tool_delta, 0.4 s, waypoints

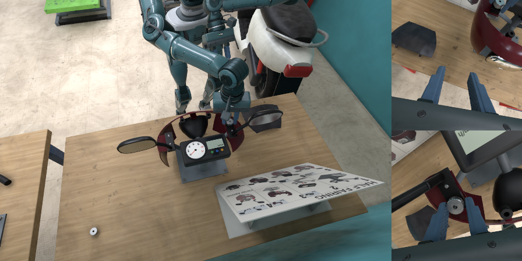R 124 569 350, 10 99 -8, -99 11 5, 28. L 112 528 582, 25 77 -59, -92 0 -39, 36. Base. Camera 786, 1 88 48, 100 -1 0

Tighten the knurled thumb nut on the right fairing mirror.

R500500500500500513472 B500500500
